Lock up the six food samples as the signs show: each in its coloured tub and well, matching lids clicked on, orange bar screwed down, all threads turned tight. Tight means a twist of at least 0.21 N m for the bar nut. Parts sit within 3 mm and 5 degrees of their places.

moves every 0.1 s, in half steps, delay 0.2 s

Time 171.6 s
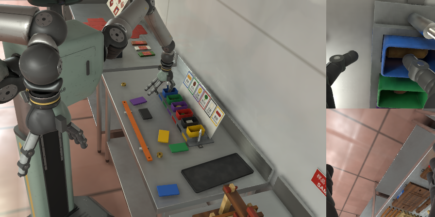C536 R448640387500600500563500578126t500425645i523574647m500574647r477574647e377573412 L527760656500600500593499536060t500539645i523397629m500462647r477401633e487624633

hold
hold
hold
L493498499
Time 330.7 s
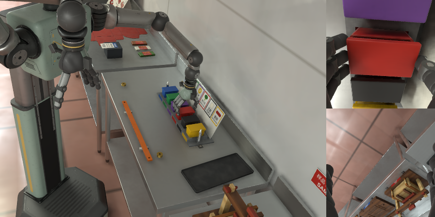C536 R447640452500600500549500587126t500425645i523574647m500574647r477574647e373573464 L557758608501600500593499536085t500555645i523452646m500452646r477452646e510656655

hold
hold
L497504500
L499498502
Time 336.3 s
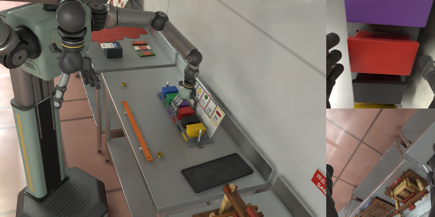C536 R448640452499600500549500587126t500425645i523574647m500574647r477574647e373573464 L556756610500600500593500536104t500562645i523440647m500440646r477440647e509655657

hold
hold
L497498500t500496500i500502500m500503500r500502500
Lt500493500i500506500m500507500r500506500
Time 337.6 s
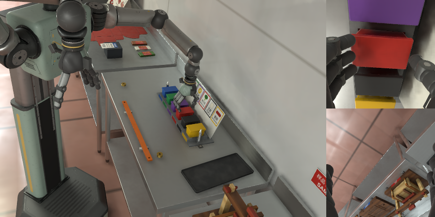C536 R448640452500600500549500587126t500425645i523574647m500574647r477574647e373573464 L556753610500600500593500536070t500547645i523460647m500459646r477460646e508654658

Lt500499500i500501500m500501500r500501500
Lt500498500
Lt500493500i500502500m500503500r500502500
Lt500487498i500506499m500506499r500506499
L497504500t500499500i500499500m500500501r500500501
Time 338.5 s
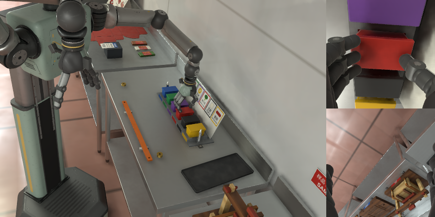C536 R448640452500600500549500587126t500425645i523574647m500574647r477574647e373573464 L556754610500600500593500536055t500537645i523464646m500464647r477465647e509654657

hold
L497500500
L497504500
L497510500
L497512500
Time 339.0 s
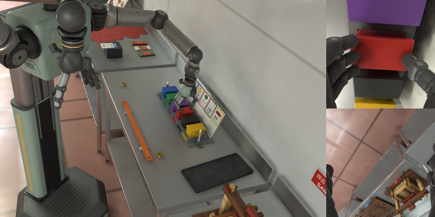C536 R448640452500600500549500587126t500425645i523574647m500574647r477574647e373573464 L556755610500600500593500536058t500538645i523463646m500463647r477463647e509655657

L497516500
L497522500
L497526500
hold
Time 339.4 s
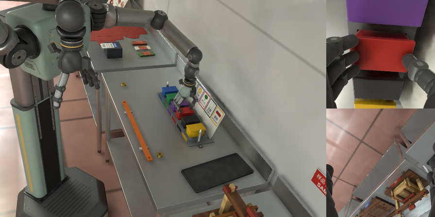C536 R447640452500600501549500587126t500425645i523574647m500574647r477574647e374573464 L556755610501600500593499536058t500539645i523463646m500463646r477464646e509655657

Li500499501r500498501
hold
hold
L477512494
L452500483t500498501i500501501m500501501r500501501
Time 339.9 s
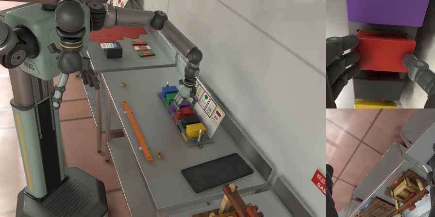C536 R447640452500600501549500587126t500425645i523574647m500574647r477574647e374573464 L556756609500600500593500536058t500539645i523464646m500463646r477464646e509655656

L422496471t500495501i500503501m500504501r500504501
L399492462500502500500t500495500i500505500m500505500r500505500
L390492457t500495500i500505500m500505500r500505500
L390494457t500494500
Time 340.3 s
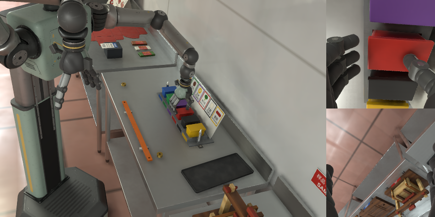C536 R448640452499600500549500587126t500425645i523574647m500574647r477574647e373573464 L542755603500600500594500535053t500537645i523467647m500467647r477467647e507655661

L391496456t500491498i500504499m500504499r500505499
L397496455499502502500t500499500i500501500m500501500r500501500e507508485
L395496454t500497500i500501500m500502500r500501500e513506475
L395496457t500501500i500499500m500499500r500499500e519504461
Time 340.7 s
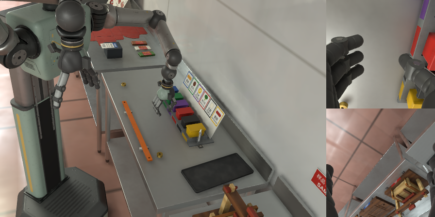C536 R448640452500600501549500587126t500425645i523574647m500574647r477574647e373573464 L518754594501600500594499535043t500531645i523471646m500471646r477471646e506657660

L398500459r500499500e524500450
L412504465e526494444
L426510470500502500500e524500447
L446514478
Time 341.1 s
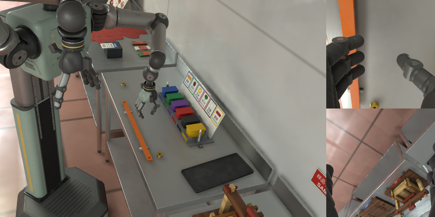C536 R448640452499600500549500587126t500425645i523574647m500574647r477574647e373573464 L500754586500600500594500534044t500531645i523470646m500470646r477471647e511657651

L469510490
hold
hold
hold
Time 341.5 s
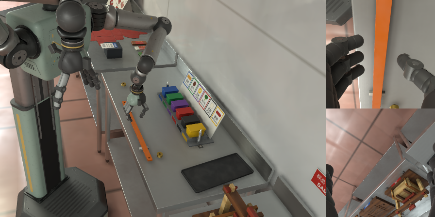C536 R448640452500600501549500587126t500425645i523574647m500574647r477574647e373573464 L490757582501600500594499534044t500532645i523470646m500470646r477470647e513659645

hold
L498498499
L502510494
L509528484
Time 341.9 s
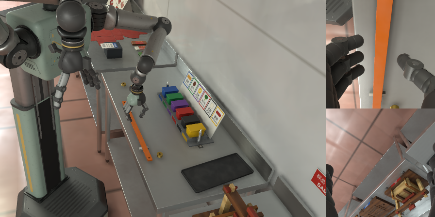C536 R448640452500600500549500587126t500425645i523574647m500574647r477574647e373573464 L490757582500600500594500534044t500532645i523470646m500470646r477470647e513659645

L508544481
L504552485
L501548493500498500500
L498538499
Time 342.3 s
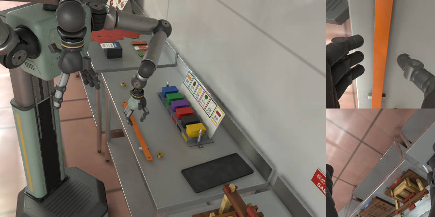C536 R448640452500600501549500587126t500425645i523574647m500574647r477574647e373573464 L492764579500600500594500533044t500532645i523470646m500470646r477470647e513664641

L499526502
hold
hold
hold
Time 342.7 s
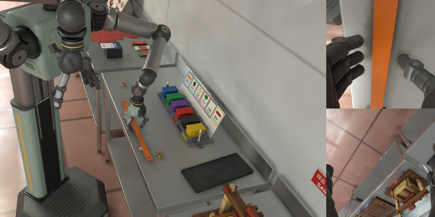C536 R448640452500600501549500587126t500425645i523574647m500574647r477574647e373573464 L492771578500600500594500534044t500532645i523470646m500470646r477470647e513667640

Lt500497500i500503500m500503500r500504500
Lt500494500i500507500m500507500r500507500
Lt500490500i500510500m500510500r500510500
Lt500489500i500511500m500511500r500511500
Lt500489500i500511500m500511500r500510500
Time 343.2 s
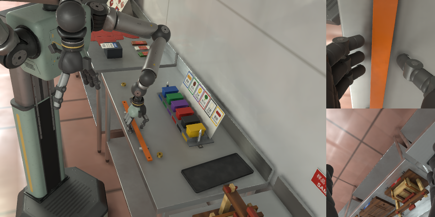C536 R448640452500600501549500587126t500425645i523574647m500574647r477574647e373573464 L492771578500600500594500534034t500527645i523475646m500475646r477476647e513667640

Lt500496500i500505500m500505500r500505500
Lt500501500i500499500r500499500
Lt500493497i500503498m500503498r500504498
Lt500484494i500508497m500507497r500509497
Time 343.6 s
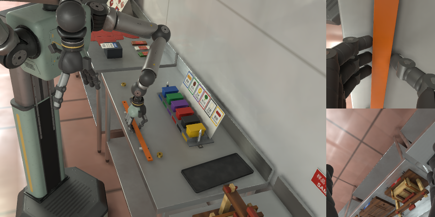C536 R448640452500600501549500587126t500425645i523574647m500574647r477574647e373573464 L492771578500600500594500534020t500520644i523482646m500483646r477483647e513667640

Lt500478491i500511496m500510496r500512496
L506484505
L520460514m500510497r500512496
L544444529i500511497
L572444548e490446562
L589450559
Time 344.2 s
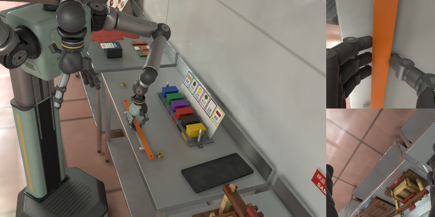C536 R448640452500600501549500587126t500425645i523574647m500574647r477574647e373573464 L497765581500600500594500534019t500519644i523482646m500483646r477483647e512662646

L599454565
L599456565
L598458564
L596458563
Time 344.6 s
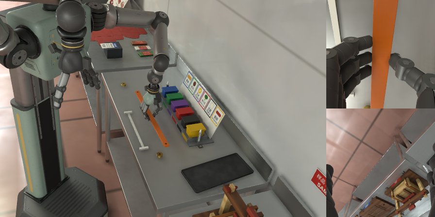C536 R448640452500600501549500587126t500425645i523574647m500574647r477574647e373573464 L515756593500600500594500534019t500519644i523483647m500483646r477483647e507653660

L595458564
L593462560500498500500
L589470559
L577484549e509488489
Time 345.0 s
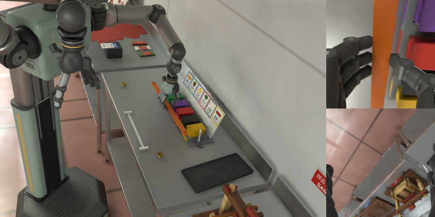C536 R448640452500600501549500587126t500425645i523574647m500574647r477574647e373573464 L537748607499600500594501535019t500519644i523483647m500483646r477483647e504649666

L557504538
L535512524
hold
L499498502
